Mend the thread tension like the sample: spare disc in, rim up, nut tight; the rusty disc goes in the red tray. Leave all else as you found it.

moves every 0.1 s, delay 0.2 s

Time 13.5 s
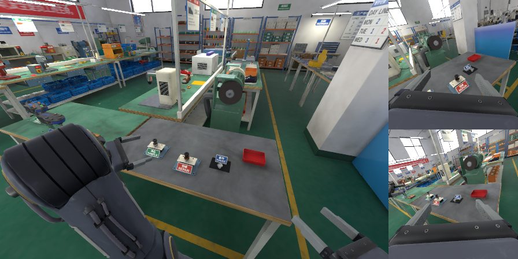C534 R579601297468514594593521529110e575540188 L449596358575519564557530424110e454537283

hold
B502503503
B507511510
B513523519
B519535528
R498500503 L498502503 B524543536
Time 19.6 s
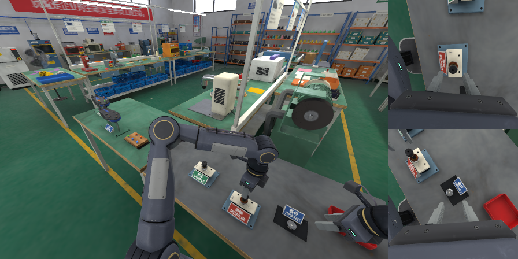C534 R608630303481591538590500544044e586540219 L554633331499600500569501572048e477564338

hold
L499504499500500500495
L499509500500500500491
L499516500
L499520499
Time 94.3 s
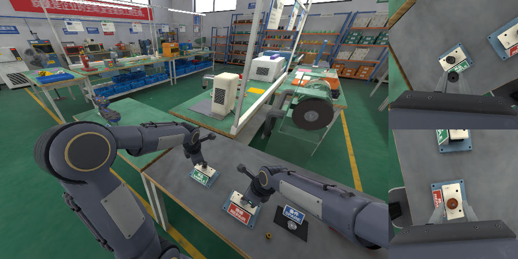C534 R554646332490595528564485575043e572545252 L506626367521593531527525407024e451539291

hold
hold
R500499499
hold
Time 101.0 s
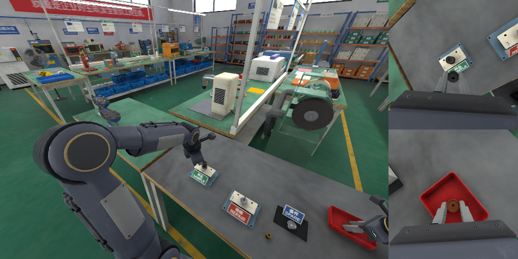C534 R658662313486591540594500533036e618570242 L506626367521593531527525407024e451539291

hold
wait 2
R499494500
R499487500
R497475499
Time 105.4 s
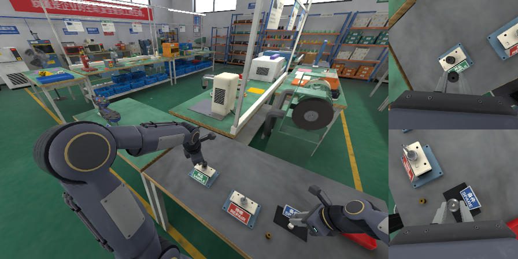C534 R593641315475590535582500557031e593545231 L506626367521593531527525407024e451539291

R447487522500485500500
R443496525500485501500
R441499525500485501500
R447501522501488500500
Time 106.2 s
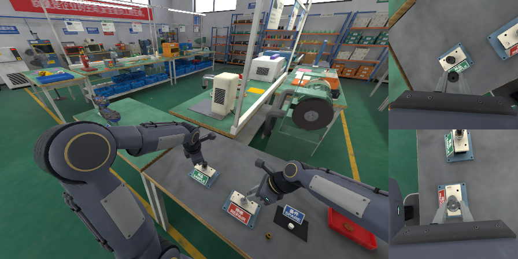C534 R555638331465590526560500580031e585547247 L506626367521593531527525407024e452539291

hold
hold
hold
hold
R501500498
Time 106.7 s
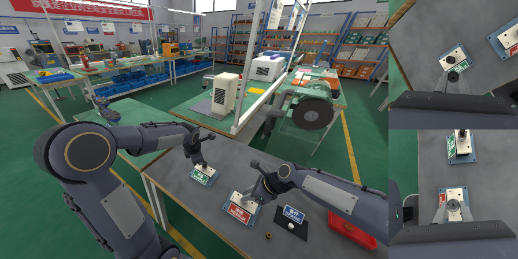C534 R554639332465590526560500580031e585548249 L506626367521593531527525407024e451539291

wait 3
R500500499
R500503499
R499505499
R499505499
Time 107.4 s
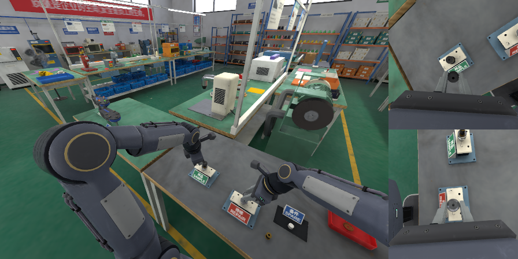C534 R554639332465590526560500580031e585548249 L506626367521593531527525407024e451539291

R499505499
R500505499
R500505498
R500505498
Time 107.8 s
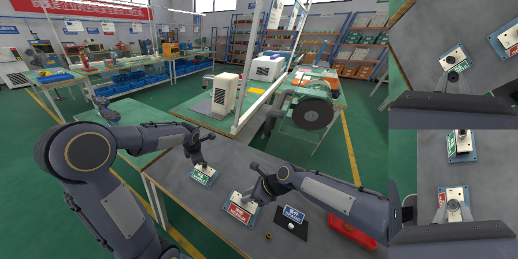C534 R554642332465590526559500580031e585548250 L506626367521593531527525407024e451539291

R500505499
R500505499
R500505499
R500505499
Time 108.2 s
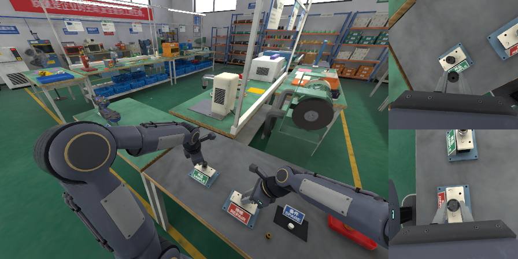C534 R554644332465590526560500580031e586549251 L506626367521593531527525407024e451539291

R500505499
R500505499
R500505499
R500505499
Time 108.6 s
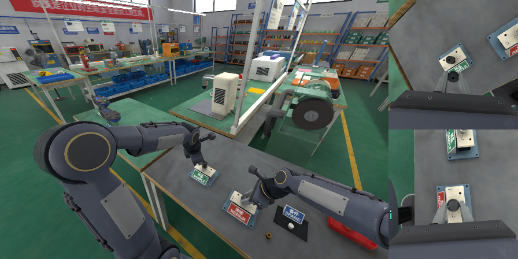C534 R554647332465590526560500580031e586550252 L506626367521593531527525407024e451539291

R500505499
hold
hold
R500499499
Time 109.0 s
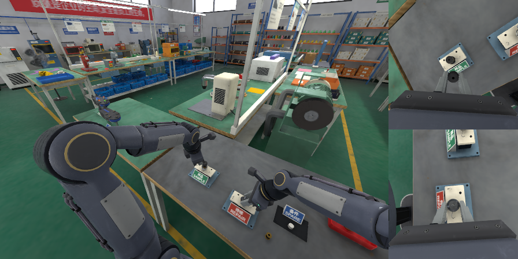C534 R554649332464590526559500580031e586551253 L506626367521593531527525407024e451539291

hold
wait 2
R500499499500500500511
hold
hold
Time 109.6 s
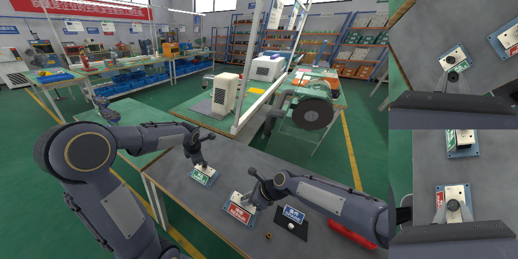C534 R554648332465590526560500580031e586551253 L506626367521593531527525407024e451539291

hold
hold
R500497499
R500493498
R501483497
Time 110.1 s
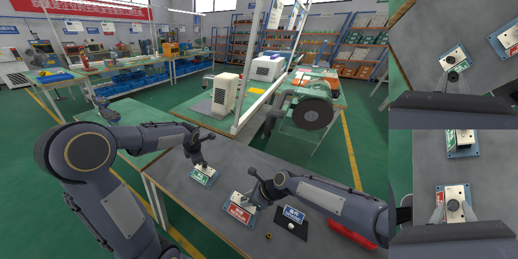C534 R554648332465590526560500580042e586550253 L506626367521593531527525407024e451539291

R502472495500501500497
R510472484500503500500
R520481468500505500500
R528492457500506499500
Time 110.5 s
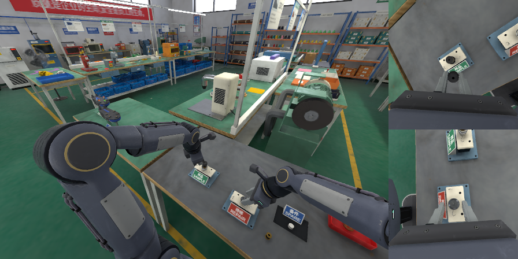C534 R555640330465590526560500580041e585546246 L506626367521593531527525407024e451539291

R531498453499507499497
R529508456499508500500
R527520459499508500500
R520529469499507499500
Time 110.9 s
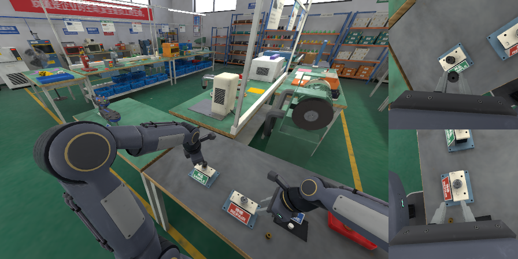C534 R568638311469590530569500572036e587541228 L506626367521593531527525407024e451539291

R511533481500505499500
R505529490500504500500
R503520495
R501510497
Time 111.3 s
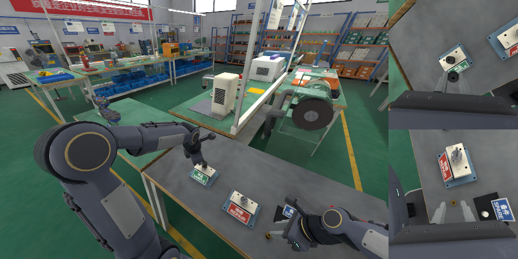C534 R574650302472590532574500567036e590543227 L506626367521593531527525407024e451539291

hold
hold
hold
hold
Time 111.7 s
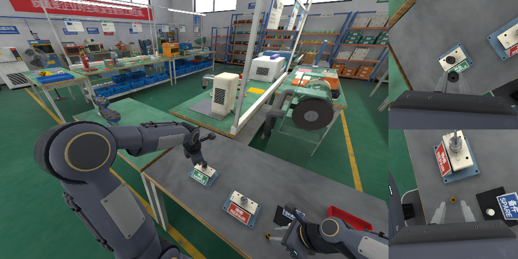C534 R575654301472590532575500566036e591543229 L506626367521593531527525407024e451539291

hold
R500500500
hold
R499499500
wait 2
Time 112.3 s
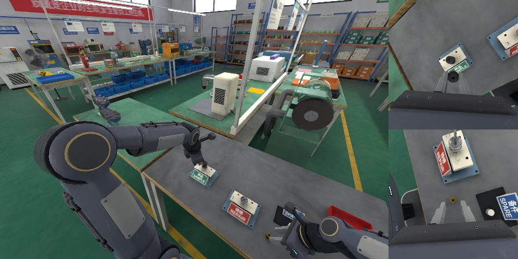C534 R575654302472591532575500566036e591543229 L506626367521593531527525407024e451539291

R500500499
R499504500
R497508501
R496513503
R495515505
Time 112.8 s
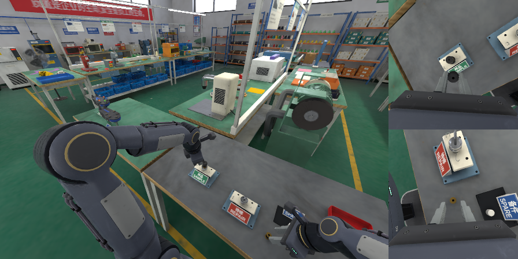C534 R574655302472591532575500566036e592544231 L506626367521593531527525407024e451539291

R496513504
R497509503
R498505501
R498503500
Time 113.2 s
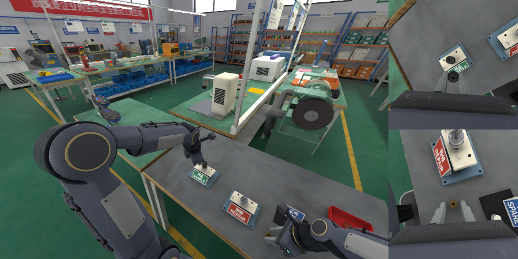C534 R573661304472591532575500566036e593547237 L506626367521593531527525407024e451539291

R499501500
hold
R500499499500500500476
hold
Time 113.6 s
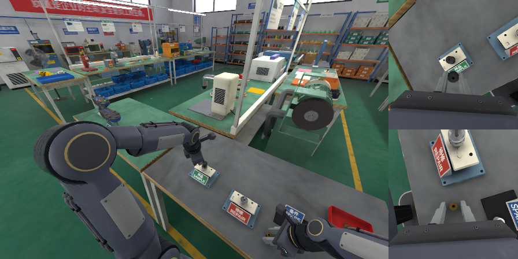C534 R572662304472591532575500566036e593547238 L506626367521593531527525407024e451539291

hold
hold
hold
hold
hold
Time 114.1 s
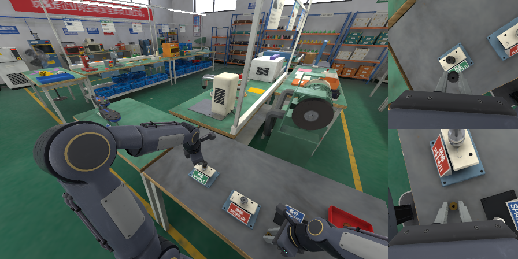C534 R572662304472591532575500566018e593547237 L506626367521593531527525407024e451539291

hold
R500499499500500500493
R500495499500500500504
R500488500
R499477500
R498467501500498500500
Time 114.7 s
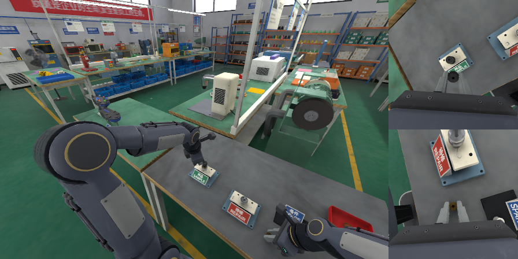C534 R572661304472591532575500566018e592546236 L506626367521593531527525407024e451539291

R496457505500496500500e489489477
R493453510500494500500e491492482
R485459522500492500500
R478470533500491500500
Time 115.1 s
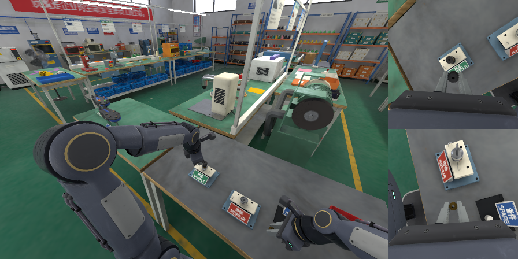C534 R571646306471591531573500569018e588542227 L506626367521593531527525407024e451539291

R472483541500492500500
R472492542500493500500
R474496539501494500500
R479499531501496500500
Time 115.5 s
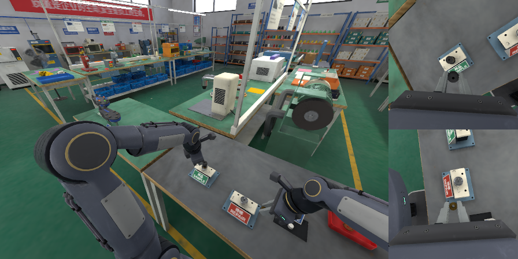C534 R561635320467591526564501577018e585543239 L506626367521593531527525407024e451539291

R487503519501498500500
R494506508
R499505501
hold
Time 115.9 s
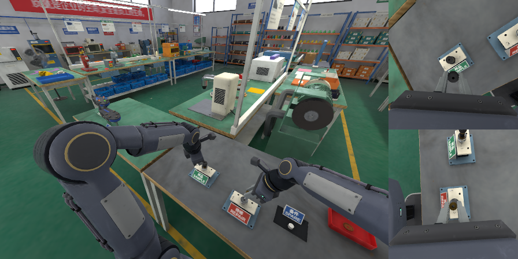C534 R554636332466591525560500580018e583546248 L506626367521593531527525407024e452539291

hold
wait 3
R501499498
hold
hold
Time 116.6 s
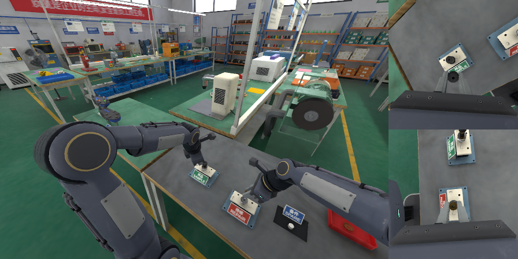C534 R554637332466591525560500580018e583547248 L506626367521593531527525407024e451539291

hold
R500501499
R499503499
R499505499
R500505499
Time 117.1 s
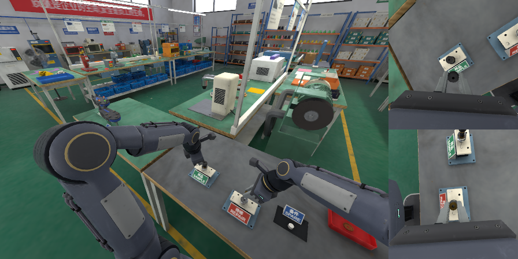C534 R554638332466591525560500580018e583547249 L506626367521593531527525407024e451539291

R500505499
R500505499
R500505499
R500505498
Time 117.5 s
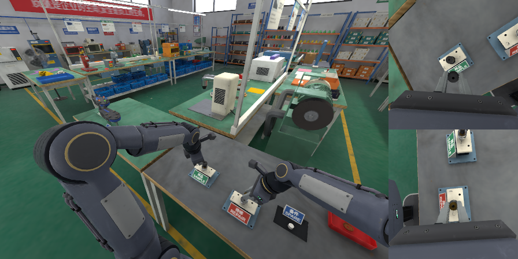C534 R554640332466591525560500580018e583547250 L506626367521593531527525407024e451539291

R500505498
R500505499
R500505499
R500505499
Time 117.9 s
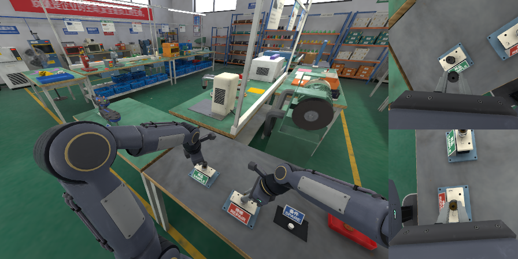C534 R554642332466591525560500580018e583548251 L506626367521593531527525407024e451539291

R500505499
R500505499
R500505499
R500505499
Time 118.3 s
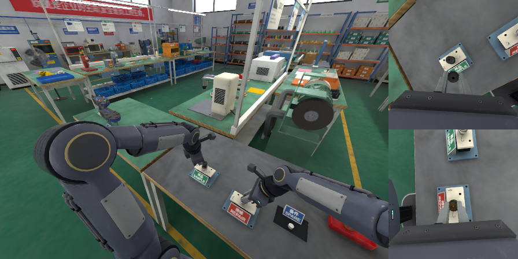C534 R554645332466591525560500580018e583549252 L506626367521593531527525407024e451539291

R500503499
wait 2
R500501499500499500515
hold
R500501499500500500500
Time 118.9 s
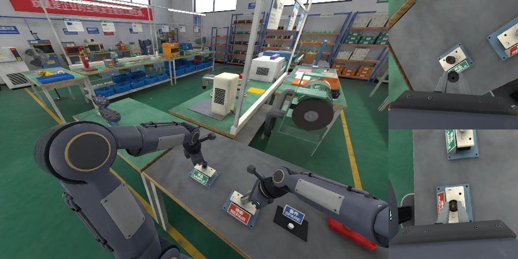C534 R554646332466591525560500580018e584549253 L506626367521593531527525407024e451539291

hold
hold
hold
R500497498
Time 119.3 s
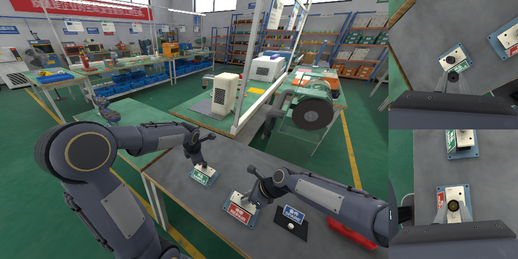C534 R554646332466591525560500580033e584549253 L506626367521593531527525407024e451539291

R500492498
R502484497
R506475493500502499500
R513472484500505498507 L502499497
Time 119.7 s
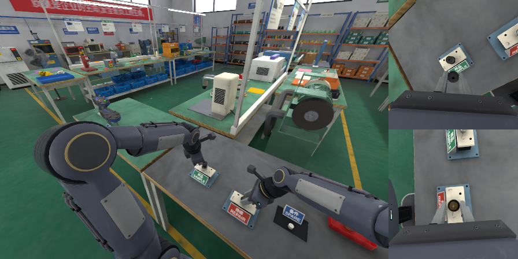C534 R554644332466591525560500580033e584548251 L506626367521593531527525407024e451539291

R524478470500509496500 L506500494500501501500
R535486460501513494515 L514502488499503503500
R538492457501515493500 L524504481498507505500
R539493455502516492521 L534506474497511506500
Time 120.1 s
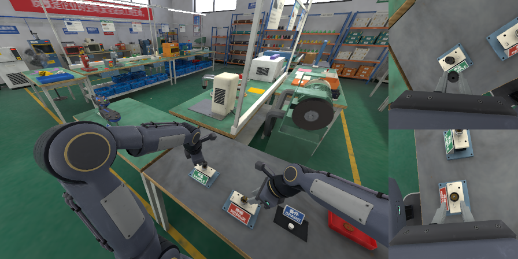C534 R562635323472592528567497574033e582541235 L508626366520593531526525407024e452539292

R539494455502517492500 L541507468495515509500
R539494455503518493504 L546508464493518511500
R539495455503517493500 L548508463492520511500
R537495457503515494500 L547508462491521510500
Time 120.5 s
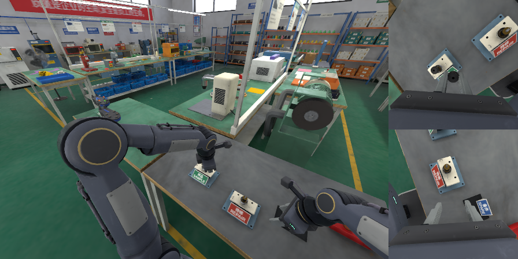C534 R578632305490593536582487556060e580537214 L523629355514597522506521402024e460540301

R532495462502511495500 L547509462491520509500
R525496471502508497500 L544510466492517507500
R517498480501505498500 L539510470493514505500
R510498488 L530511476495510503500
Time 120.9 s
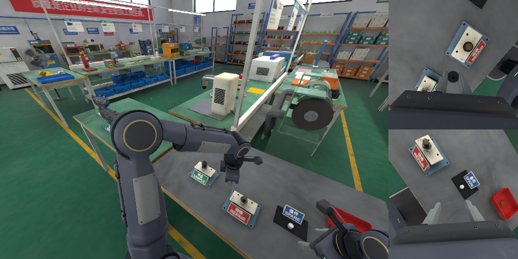C534 R593630289505591541590478538060e578539195 L543633340504600506476507403024e476543311

R504499495500501499500 L516512486498505501500
L505510494
L499505499500500500500
hold
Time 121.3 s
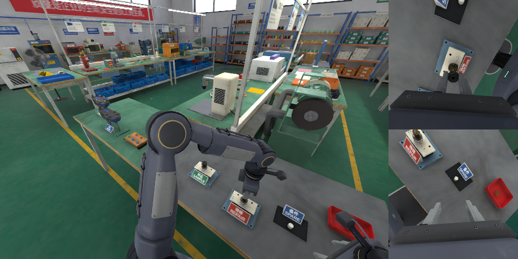C534 R597630284508591542591477534060e577540192 L554639331500600501463500407024e485545315

hold
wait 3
R498499500 L499499501
hold
hold
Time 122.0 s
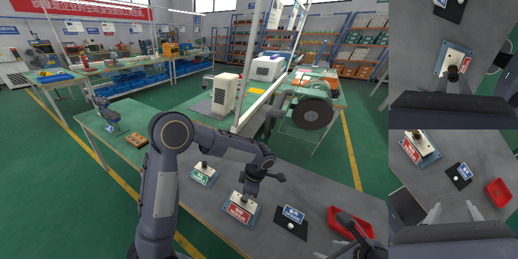C534 R597630284508591542591477534060e577540192 L554639331499600500464500407024e486546315

hold
L499501499
L499503499
L499505499
L499505499
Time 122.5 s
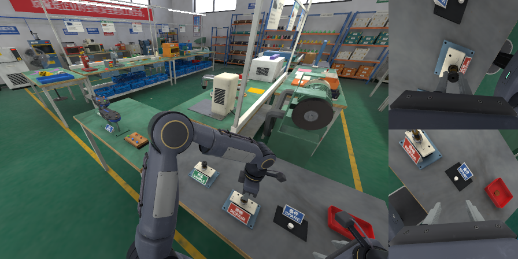C534 R597630284508591542591477534060e577540192 L554640332500600500464500407024e486546315

L499505499
L499505499
L499506499
hold
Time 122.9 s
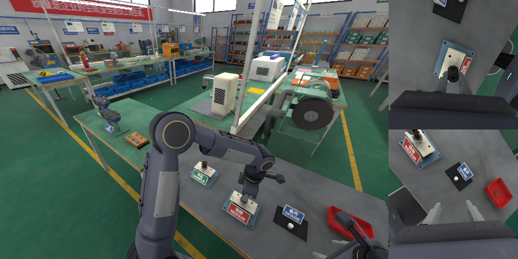C534 R597630284508591542591477534060e577540192 L554642332500600501464500407024e487546316

L499499499
hold
hold
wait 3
L498500499
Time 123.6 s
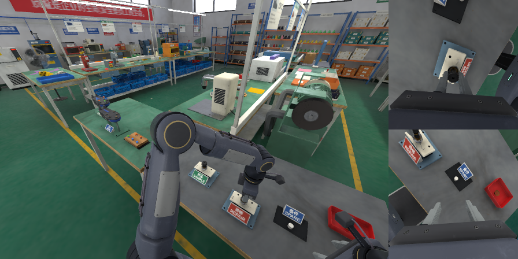C534 R597630284508591542591477534060e577540192 L554642332500600501464500407024e487546316

L498500499500502500500
L498500499499515500500
L498500499500530500500
L498500499500544500500
L498500499499553500500
L498500499500558500500
